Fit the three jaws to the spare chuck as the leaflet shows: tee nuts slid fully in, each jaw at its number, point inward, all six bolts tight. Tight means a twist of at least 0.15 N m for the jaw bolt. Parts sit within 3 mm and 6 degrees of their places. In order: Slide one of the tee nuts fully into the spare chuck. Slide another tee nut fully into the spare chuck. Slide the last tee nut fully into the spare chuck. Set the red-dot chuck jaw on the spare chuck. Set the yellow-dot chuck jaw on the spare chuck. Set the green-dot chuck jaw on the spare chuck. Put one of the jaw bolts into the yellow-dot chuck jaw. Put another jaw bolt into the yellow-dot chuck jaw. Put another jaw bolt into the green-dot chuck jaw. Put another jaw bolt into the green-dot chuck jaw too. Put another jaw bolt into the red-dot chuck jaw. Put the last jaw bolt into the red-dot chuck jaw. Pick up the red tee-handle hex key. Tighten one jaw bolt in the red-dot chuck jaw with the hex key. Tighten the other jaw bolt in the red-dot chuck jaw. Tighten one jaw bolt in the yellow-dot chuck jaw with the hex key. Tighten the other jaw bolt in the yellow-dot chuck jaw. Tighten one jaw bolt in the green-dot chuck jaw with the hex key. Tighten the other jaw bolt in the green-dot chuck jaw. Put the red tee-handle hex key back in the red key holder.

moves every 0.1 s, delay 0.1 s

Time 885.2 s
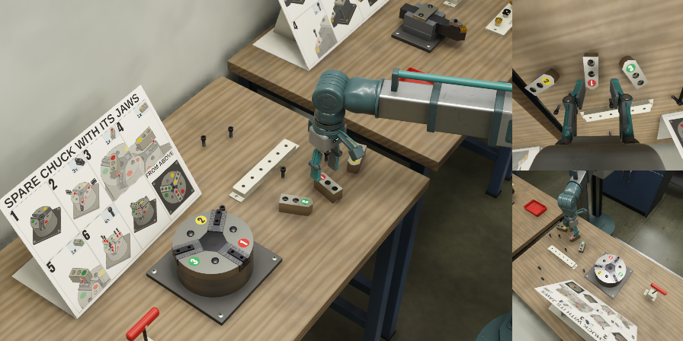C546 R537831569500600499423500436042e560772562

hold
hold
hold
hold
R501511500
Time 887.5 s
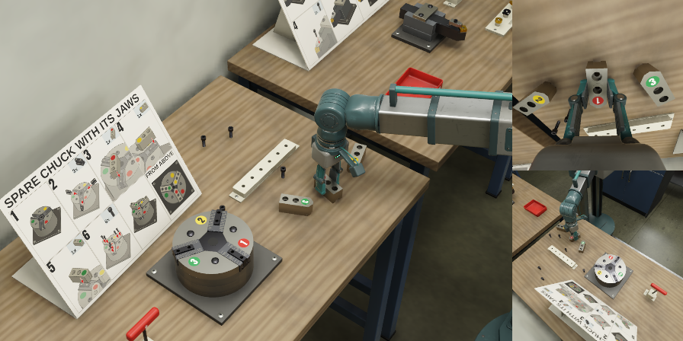C546 R538843570500600500422500438028e561782562

R498468497
R490450488500498501500
R481443477500496500500
R469450463500495500500
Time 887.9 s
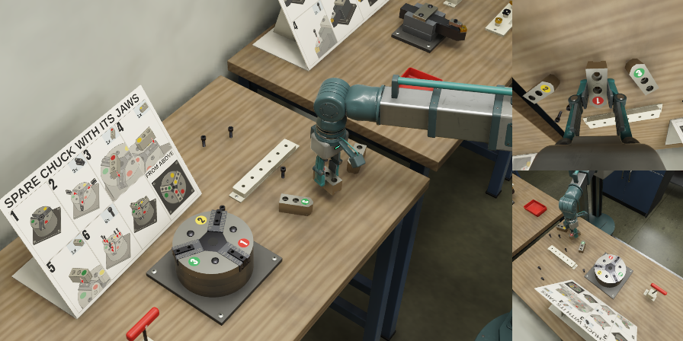C546 R535830567500600500423500436028e559771560

R460463452500494500500
R455476445500494500500
R453483442499494500500
R452486441499494500500
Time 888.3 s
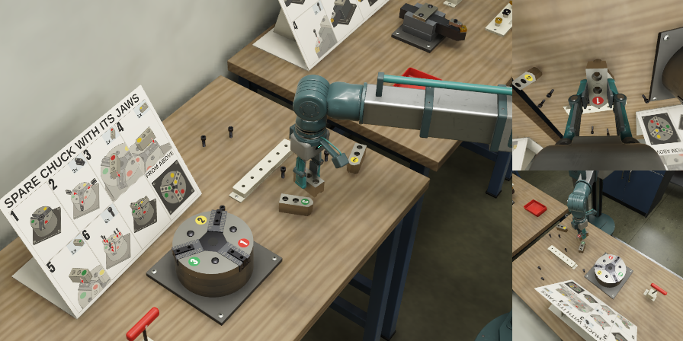C546 R521820549500600501428501431028e545763545

R451486441499494500500
R451487441500494501500
R451487441500494501500
R452487441500494501500
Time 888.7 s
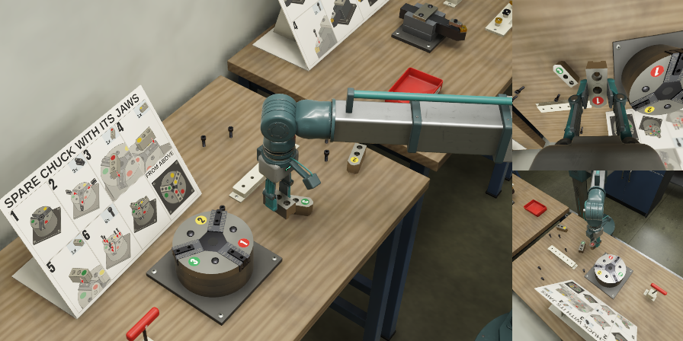C546 R504816529500600500433500426028e529759528

R453488442499494500500
R456492447499494500500
R462497454500495500500
R473504467500496500500
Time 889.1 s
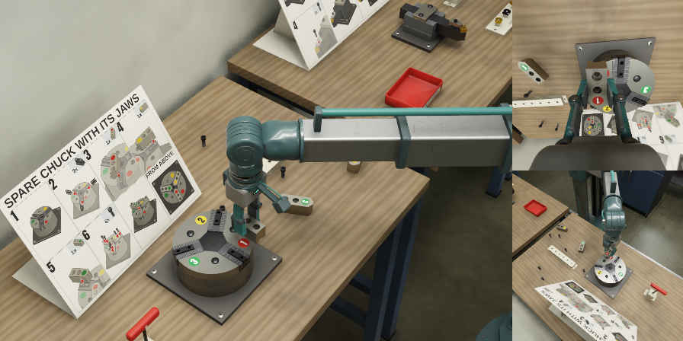C546 R489813511500600500438500422028e513757512

R483510479
R492509490
hold
R500500499
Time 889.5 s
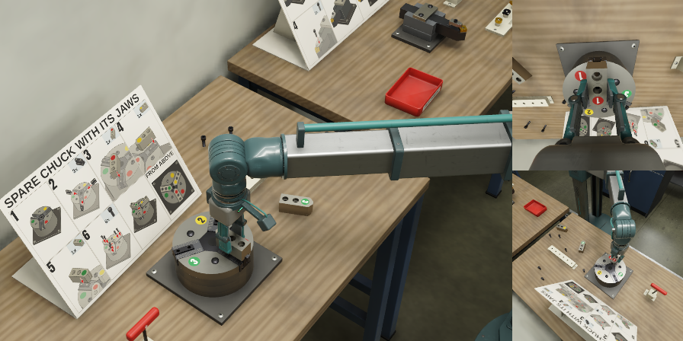C546 R484816506500600500439500420028e509760508

hold
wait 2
R500500501499500501500
R501501502497500503500
R502503503495500504500
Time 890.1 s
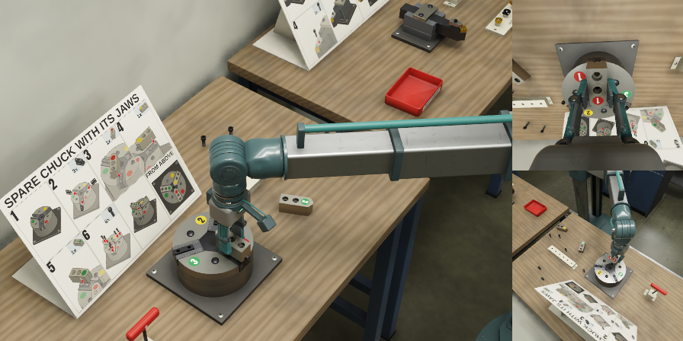C546 R484817506499600499439499420028e510760508

R502503503495499504500
R502504502496499503500
R501503501497500502500
R501502500
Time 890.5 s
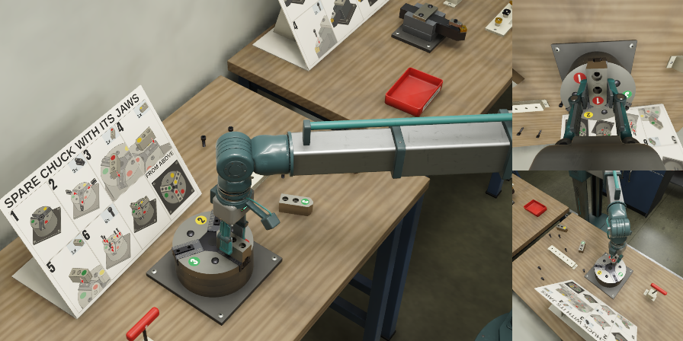C546 R485819507495600494440492420028e512762512

R500500499
R499500498
R498500497501500500500
R498500497502500499500
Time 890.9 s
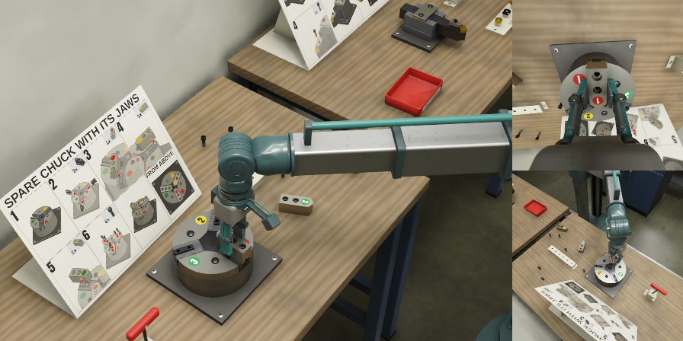C546 R485819506495600493440491421028e513762512

R499501498503500498500
R499501499504500497500
R499501499504500497500
R500501500504500497500
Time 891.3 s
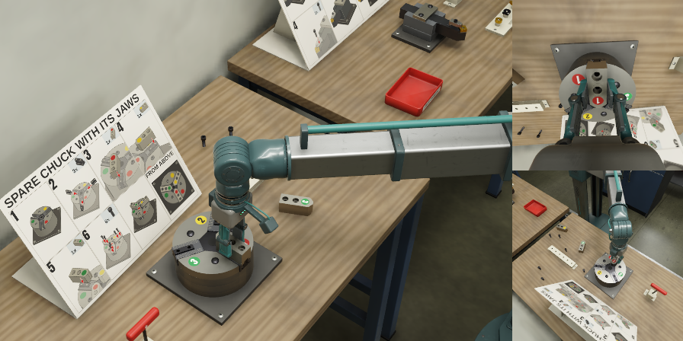C546 R484819506498600498440497420028e510762509

R500501500
hold
hold
R500502500500500500513
hold
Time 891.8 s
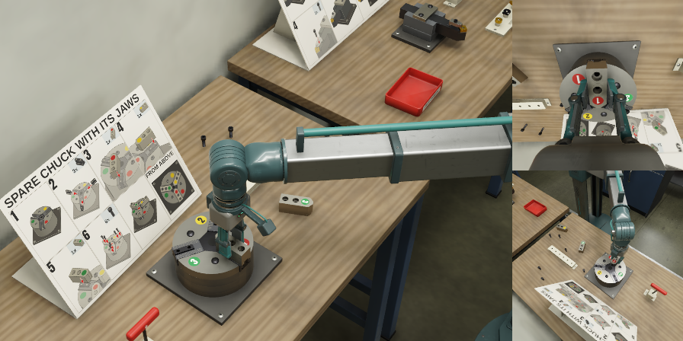C546 R484819506500600500440500420028e509762508

R500501500
R500497501
R502481502500501500500
R505465505500503500500
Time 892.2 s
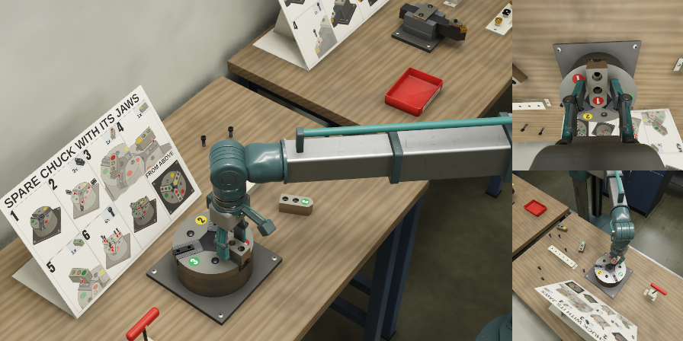C546 R484818506500600500440500420042e509761508

R515459518500510500500
R528463534500516500500
R539480548500521500500
R545497554500523500500
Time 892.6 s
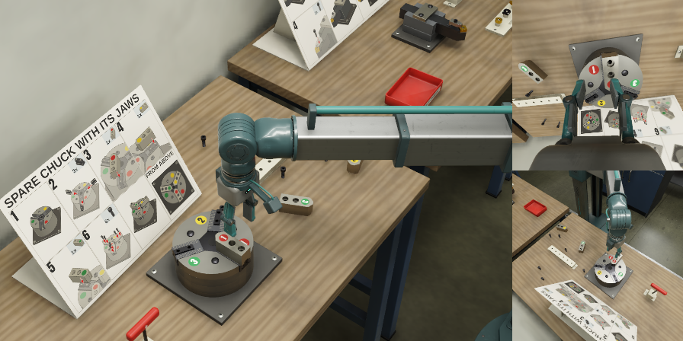C546 R490807513500600500430500428042e513752512

R548510557500524500500
R548515558500524500500
R549517559500524500500
R548517559500524499500
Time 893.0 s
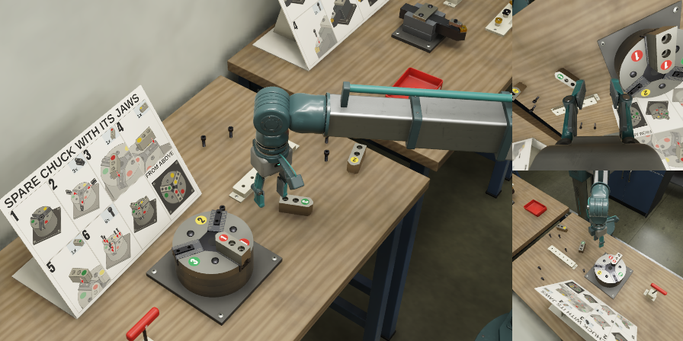C546 R508810535500600499411499454042e533754533

R548517559501524499500
R548517559501524500500
R549517558501523500500
R549517558500523500500
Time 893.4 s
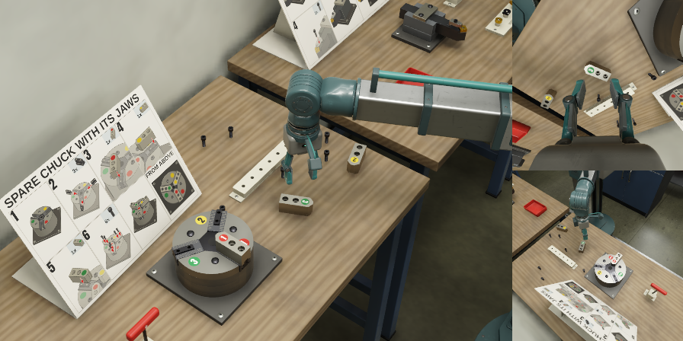C546 R525816555500600500402500480042e549759550

R548516558500523500500
R548517559500524500500
R549517559501524499500
R548518558501524499500
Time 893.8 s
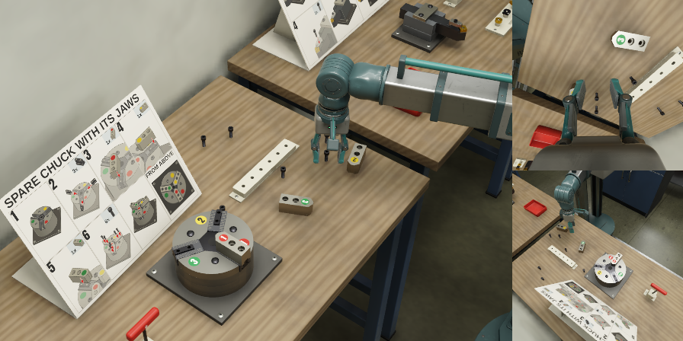C546 R541822575500600499400500508042e565764567

R544519553501522499500
R538522546500519500500
R527524533500514500500
R517524520501509500500
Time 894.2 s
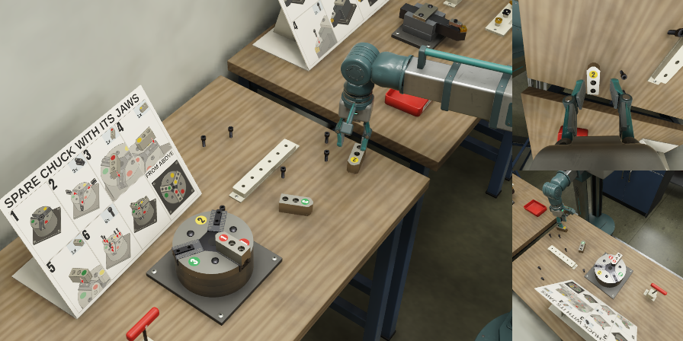C546 R555829591500600499405500531042e577770580

R508517509
R503509504
hold
hold
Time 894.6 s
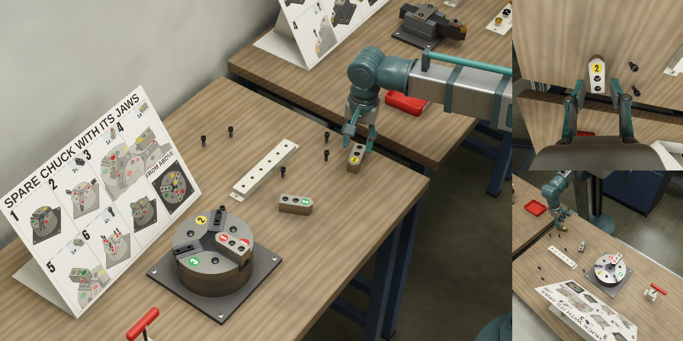C546 R557833593500600500406500534042e579774582

hold
R500511499
R500521499
R500527499
R500525500
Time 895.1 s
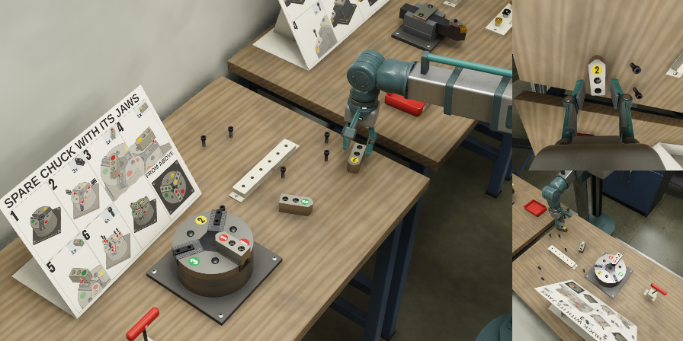C546 R557838593500600500406500534042e578778581

R501517500
R500509500
hold
hold
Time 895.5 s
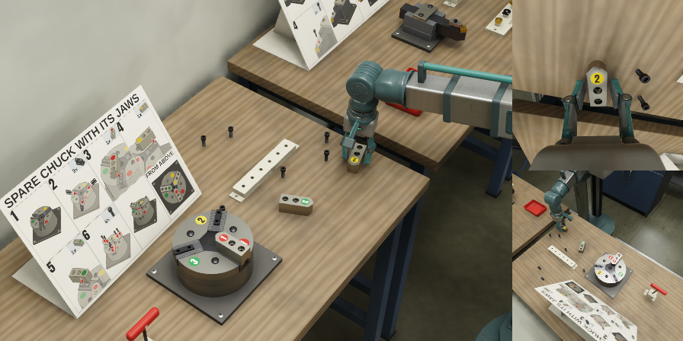C546 R557843593500600500406500534042e578782581

R500500500500500500460
R500500500500500500460
R500500500500500500460
R500500500500500500460
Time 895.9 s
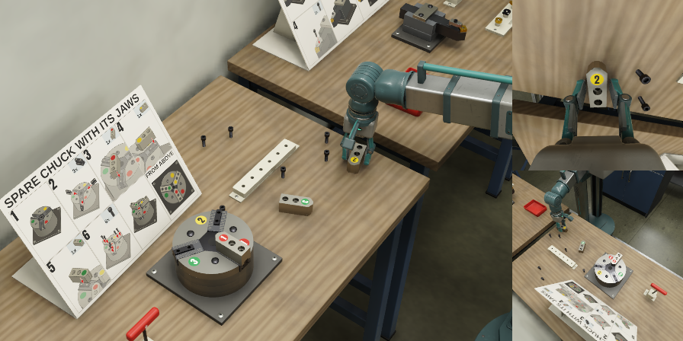C546 R557843593500600500406500534031e578782581

hold
hold
hold
hold
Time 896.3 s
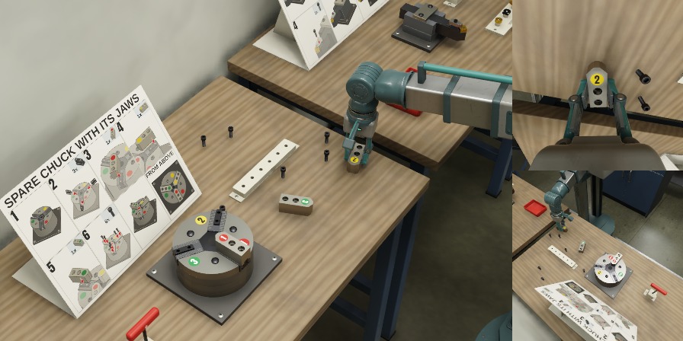C546 R557843593500600500406500534028e579782581

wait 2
R493488495
R485476487
R470469475500499500500
R457469463500497500500
R447474456499496500500
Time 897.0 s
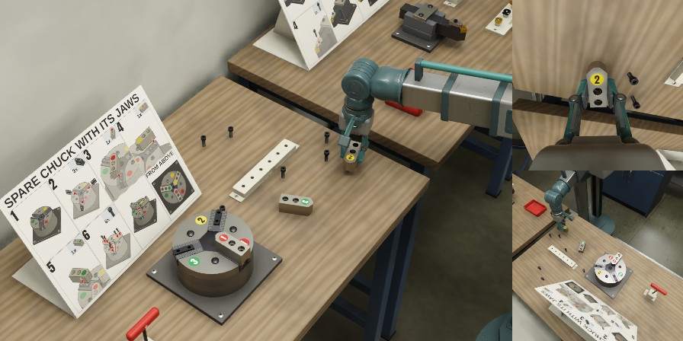C546 R550836588500600500406500534028e571776576

R443477453499495500500
R442479452499495500500
R442480451500495500500
R442480451500495501500
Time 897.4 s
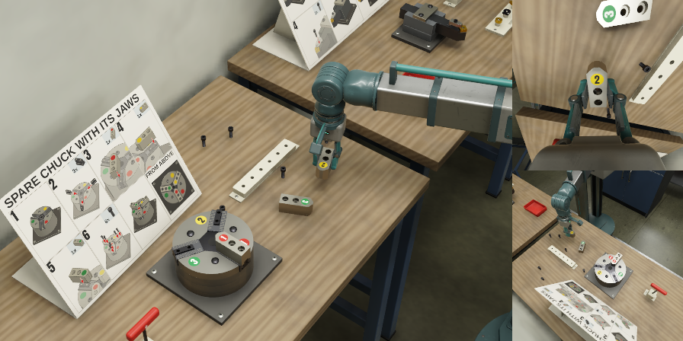C546 R531829572501600500404500528028e552770563

R443481451500495501500
R443480452500495501500
R443480452499495500500
R442480452499495500500
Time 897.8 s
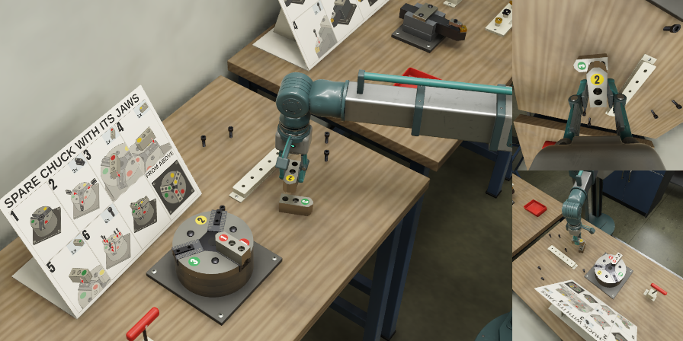C546 R512822556500600501403500523028e534764549

R442480451499495500500
R442480451500495500500
R444482452500495500500
R448486456500496500500
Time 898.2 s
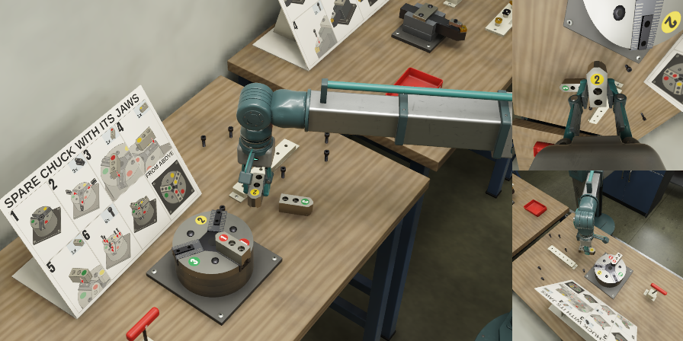C546 R494817541500600500402500518028e519760539

R455491462500496501500
R467500472
R479508483
R490509492
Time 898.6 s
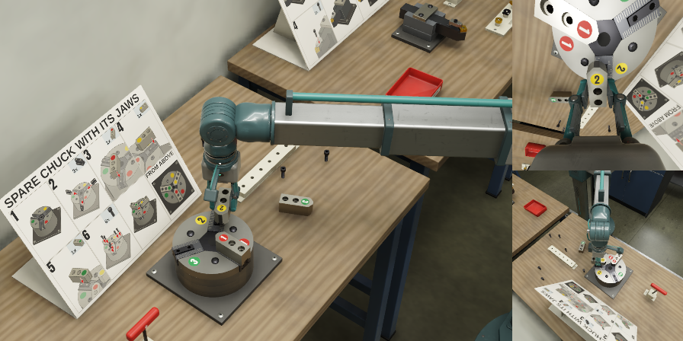C546 R477815527500600500401500513028e502759526

hold
hold
hold
R500499500500500499500
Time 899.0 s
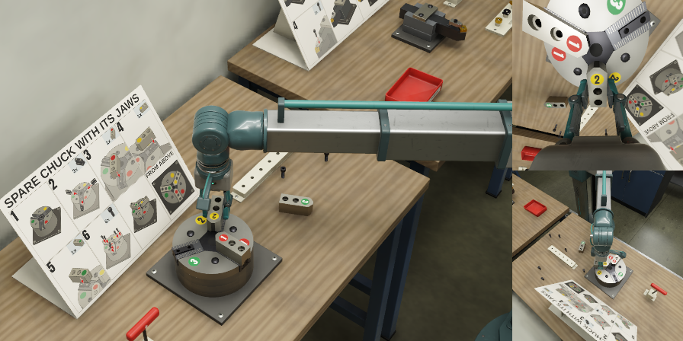C546 R476817526500600500401500513028e501760525

R499500500499500497500
R498502500499500494500
R497503501499500493500
R497504501499499494500
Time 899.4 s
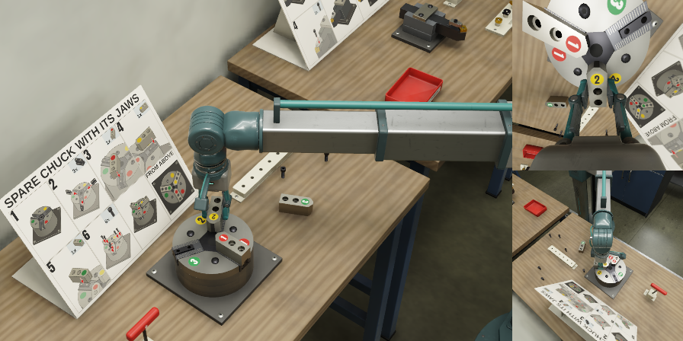C546 R475818526505600499401505513028e497761526

R499503500
R500502500500500498500
R501501500
R502500500
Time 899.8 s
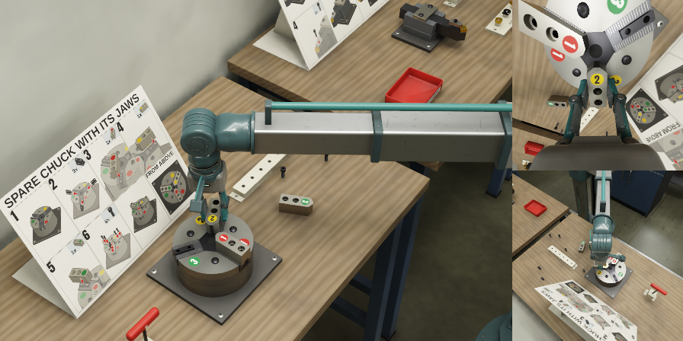C546 R475819526508600499401508512028e495762526

R504500500
R504500500500500501500
R503501500500500503500
R502500500500500505500
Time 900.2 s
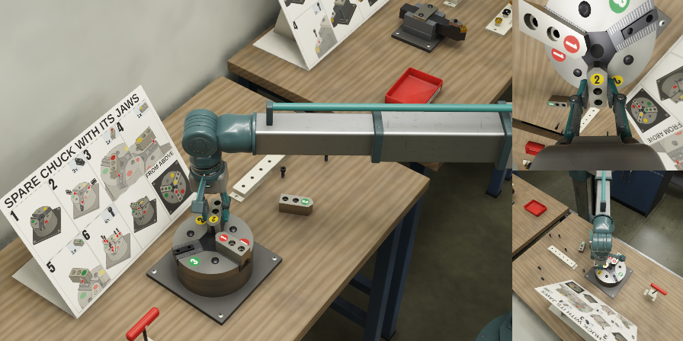C546 R475819526507600499401507512028e496762526

R501501500500500506500
R501501500501500505500
hold
R500501500500500502500
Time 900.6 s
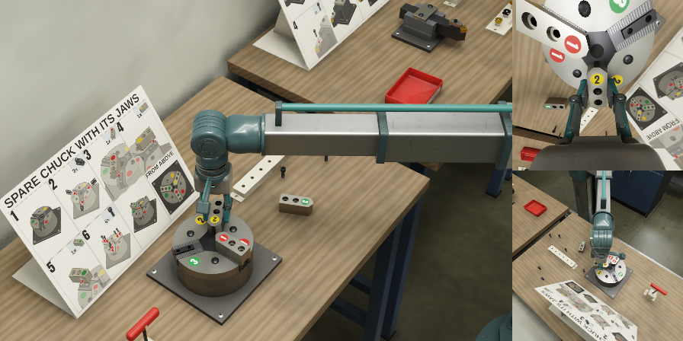C546 R476819526501600500401501512028e500762526

hold
hold
hold
R500499500
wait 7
R500500500500500500513
hold
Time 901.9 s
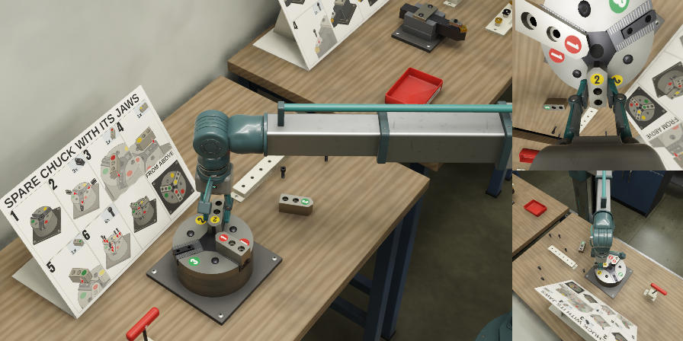C546 R476819526500600500401500512028e501762526

R500501500
hold
hold
R499501500
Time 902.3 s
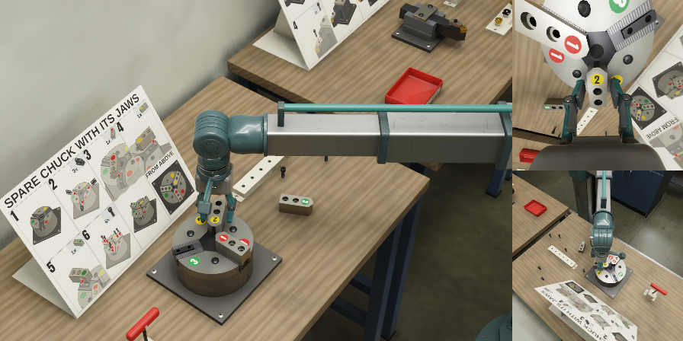C546 R476820526500600500401500512042e501763526

hold
R500500500
R500498500
R502485500500498500500
R504468502500495500500
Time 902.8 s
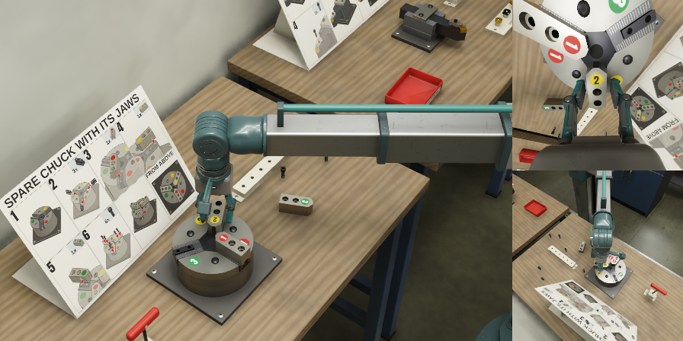C546 R476819526500600500401500512042e501762526

R517459511500483500500
R533461523500469500500
R549478534500458500500
R558496540500452500500
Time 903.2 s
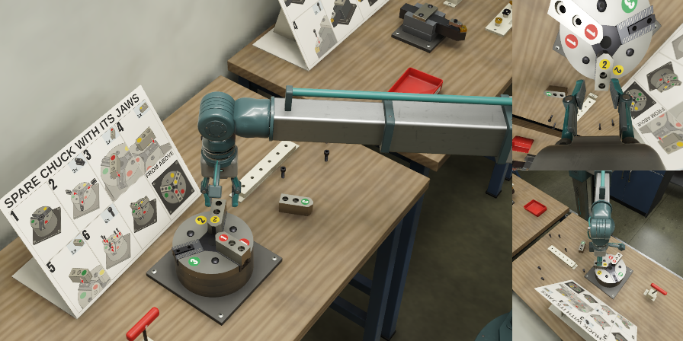C546 R482807531500600500401500489042e510751531

R562510542500451500500
R562517542500450499500
R560524541500450499500
R557532539500450500500
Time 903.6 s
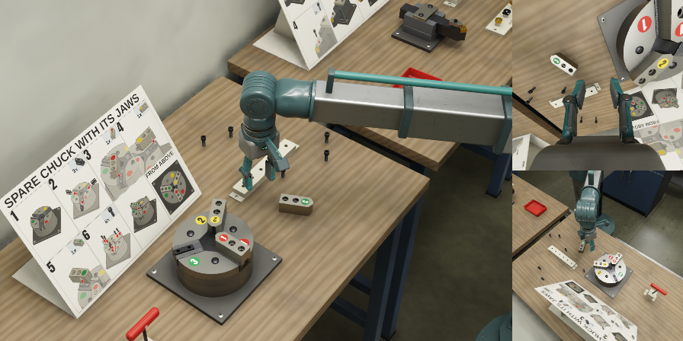C546 R503810545500600500423500437042e530755544

R546542531500453500500
R532550522501457500500
R517548513501466500500
R508541506501477500500
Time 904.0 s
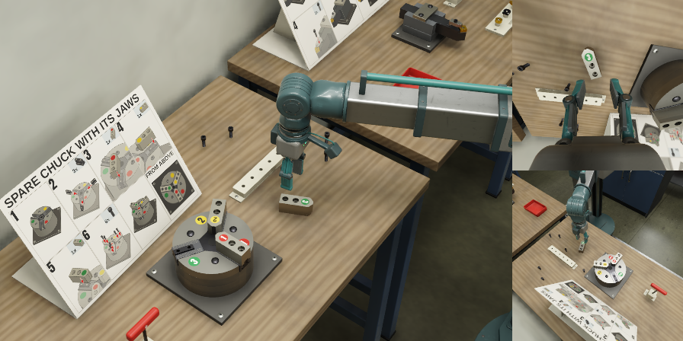C546 R518824555500600500466499406042e543768551

R503527502
hold
R500505500500499500500
hold
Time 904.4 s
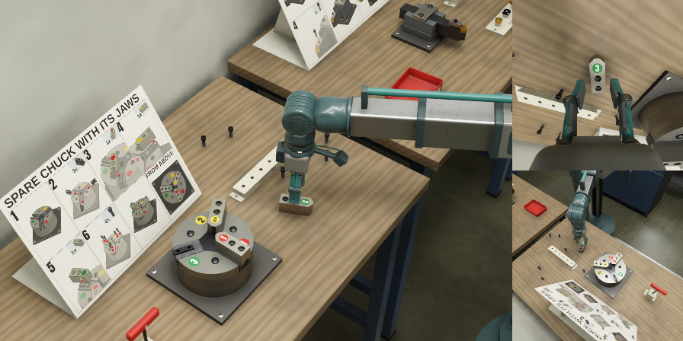C546 R519833556500600500480500402042e544774551

hold
hold
R500510500
R500521500
R500528500
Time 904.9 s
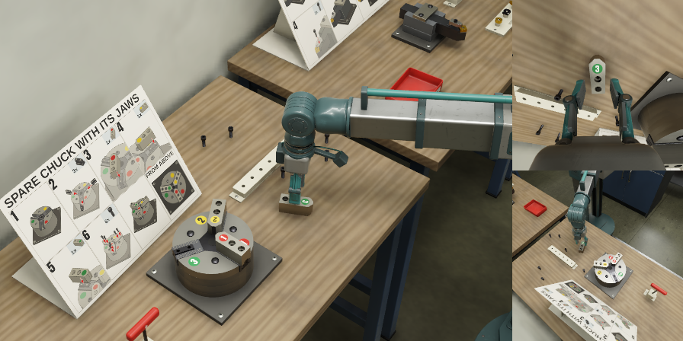C546 R519835556500600500480500402042e544777551

R500526500
R500517500
hold
hold
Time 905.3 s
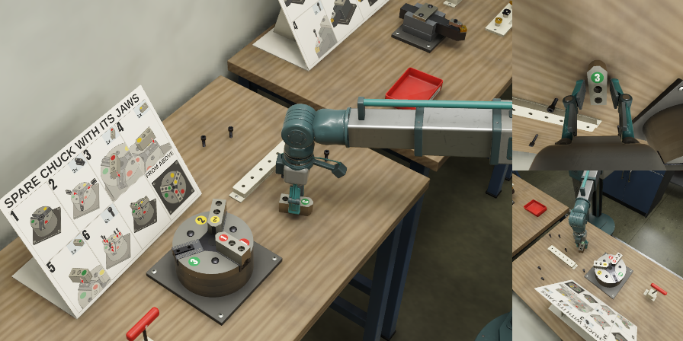C546 R519843556500600500480500402042e543783551

hold
R500500500500500500460
R500500500500500500460
R500500500500500500460
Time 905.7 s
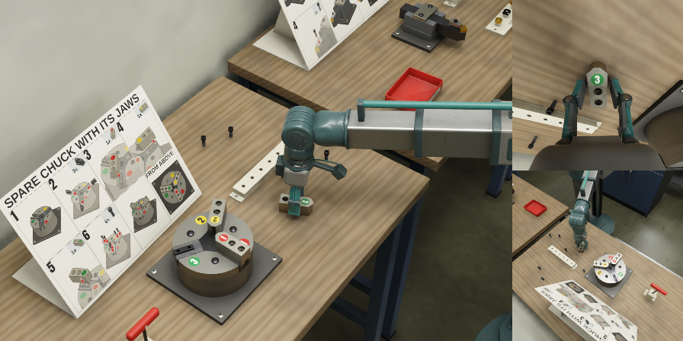C546 R519843556500600500480500402036e544783551

R500500500500500500463
hold
hold
hold
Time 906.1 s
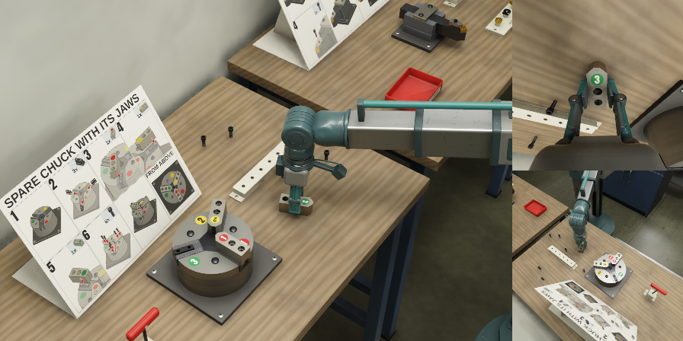C546 R519843556500600500480500402028e544783551

hold
R500484500
R499466499500499500500
R497444497500496500500
R493431493500492500500
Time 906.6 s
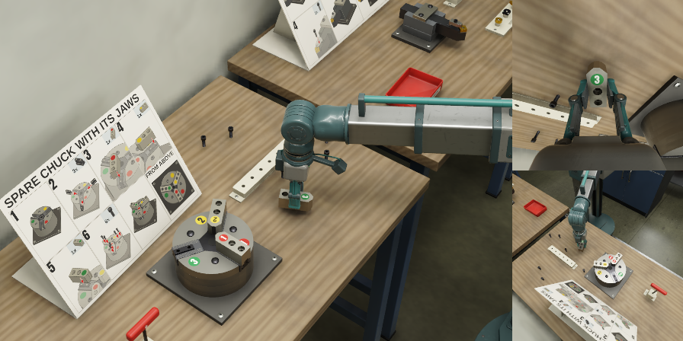C546 R519834556500600500482500402028e543775551

R482430485500489500500
R470437475500487500500
R458450465500487500500
R449462458500487500500
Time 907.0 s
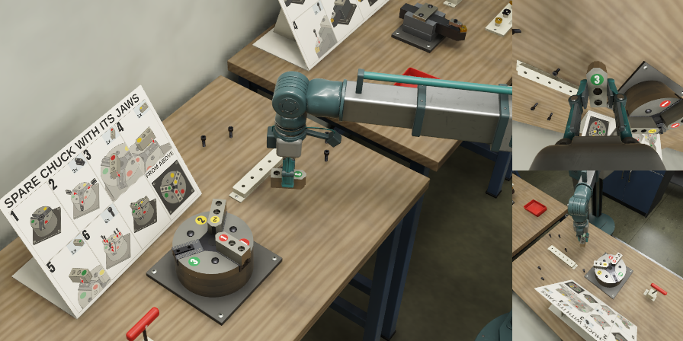C546 R510813549500600500495500400028e535757545

R444470453500487500500
R443474452500487500500
R443475451500487500500
R443476451500487500500
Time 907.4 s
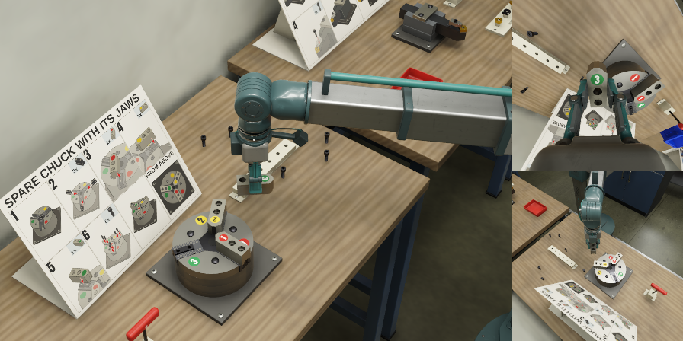C546 R491803533500600500511500401028e516748531

R442477451500487500500
R443481452499487500500
R446497454499487500500
R451517459499488501500
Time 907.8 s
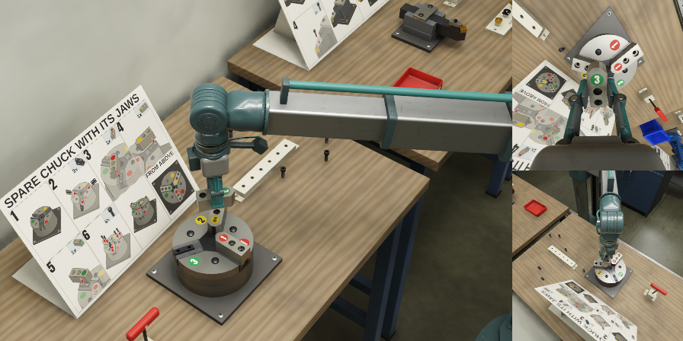C546 R472798516501600500526500403028e496743517

R466536471500489501500
R481545483500490501500
R493542494500493500500
R499533498500496500500
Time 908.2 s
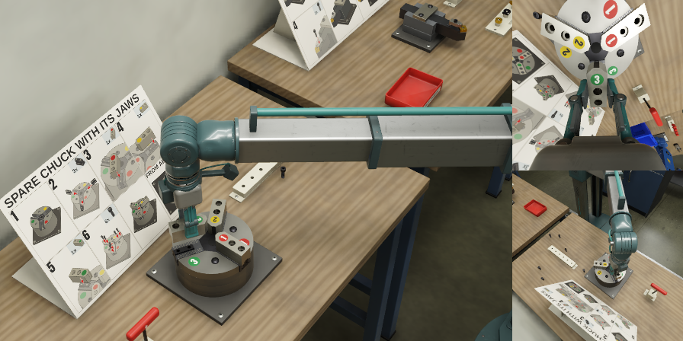C546 R462811509500600500537500407028e487755510

R500519500
hold
hold
hold
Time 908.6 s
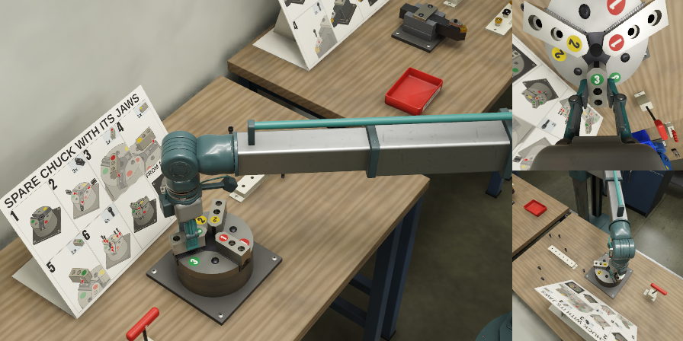C546 R462817509500600500538500408028e487760510

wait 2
R501500498502500501500
R501502497505500502500
R501504496506500503500
R501504497506500503500
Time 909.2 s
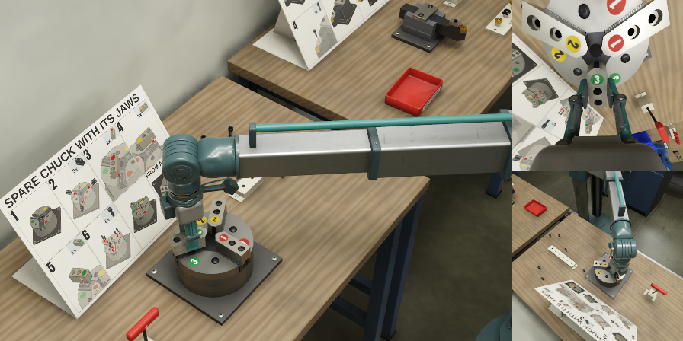C546 R463818508498600504538505408028e489761507

R501503499
R501502500
R500501501501500500500
R500500502
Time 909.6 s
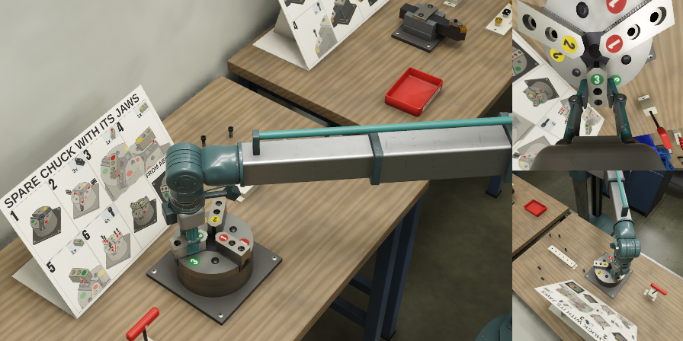C546 R463819507497600508538508408028e490762505

R499500503
R499500504499500499500
R499501503497500499500
R500502502496500498500
R500501501495500498500
